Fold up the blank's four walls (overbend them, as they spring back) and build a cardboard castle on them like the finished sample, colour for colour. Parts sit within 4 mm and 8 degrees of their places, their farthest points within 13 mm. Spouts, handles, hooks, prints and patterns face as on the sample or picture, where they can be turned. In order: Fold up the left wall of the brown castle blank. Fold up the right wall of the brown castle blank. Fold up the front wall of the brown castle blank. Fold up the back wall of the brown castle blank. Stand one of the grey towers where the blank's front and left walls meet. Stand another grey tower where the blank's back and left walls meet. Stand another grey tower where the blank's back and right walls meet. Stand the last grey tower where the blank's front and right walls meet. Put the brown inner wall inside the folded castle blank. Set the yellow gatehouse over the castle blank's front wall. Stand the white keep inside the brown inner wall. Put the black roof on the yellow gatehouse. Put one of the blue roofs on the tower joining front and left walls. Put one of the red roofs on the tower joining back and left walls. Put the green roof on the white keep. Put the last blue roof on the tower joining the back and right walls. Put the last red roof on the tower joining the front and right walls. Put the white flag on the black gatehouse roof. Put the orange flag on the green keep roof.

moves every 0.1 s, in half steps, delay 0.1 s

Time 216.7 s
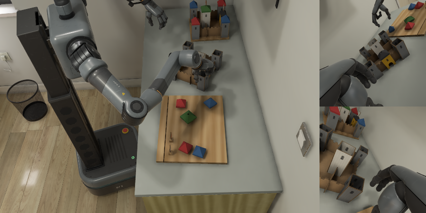C551 R533774508500600500578501562067t516505624i527588625m506588625r487540567e453728426 L473764613500600500415500552045t517484623i526422624m506422624r485422621e371691654

R531552432500510500500
R521562453500508500500
R512560475
R503548490
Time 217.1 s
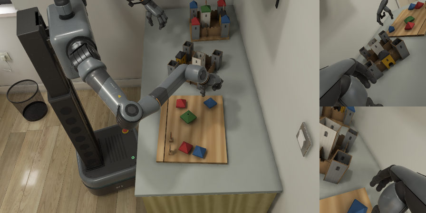C551 R538784496499600500582501557067t516505624i527588625m506588625r487540567e451729424 L473764613500600500415500552045t517484623i526422624m506422624r485422621e371691654

R500530497
R500516500
hold
hold
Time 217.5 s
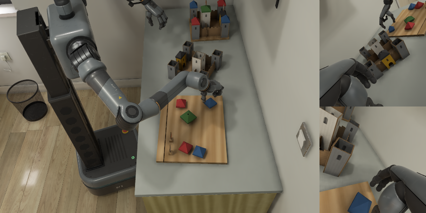C551 R539791495499600500582501557067t516505624i527588625m506588625r487540567e450732425 L473764614500600500415500552045t517484623i526422624m506422624r485422621e371691654

hold
R500506500
R500514500497500500500t500503500i500498500m500498500
R500528500t501504500
R500536500t500502500m500498500
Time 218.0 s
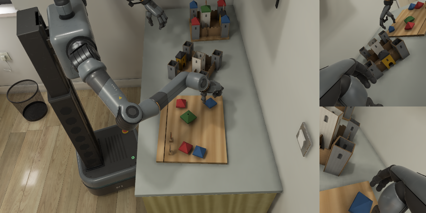C551 R539793495499600499582501557065t516506624i527587625m506588625r487540567e450733426 L473764614500600500415500552045t517484623i526422624m506422624r485422621e371691654

R500540500t500503500i500498500m500498500
R500536500i500497500m500497500
R500528500i500499500m500499500
R500520500t500506500i500497500m500497500r500500498
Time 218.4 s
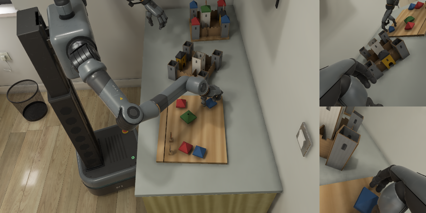C551 R539801495499600499582501557059t517509624i527585625m506585625r487540567e449737428 L473764613500600500415500552045t517484623i526422624m506422624r485422621e371691654

R500510500t500501500i500499500m500499500r500501500
Rt500505500i500497500m500497500r500500499
Rt500499500i500499500m500499500r500500501
hold
Rt500502500i500497500m500497500
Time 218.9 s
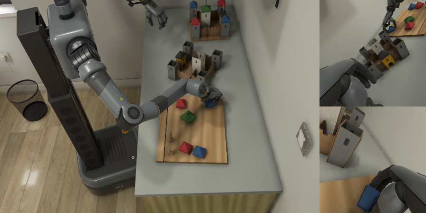C551 R539803495500600499582501557053t517512624i527582625m506582625r487540566e449737428 L473764614500600500415500552045t517484623i526422624m506422624r485422621e371691654

Rt500504500i500495500m500495500
Rm500495500
Rt500504500i500495500m500495500
Rt501500500i500499500m500499500
Rt500504500i500499500m500498500r500500499
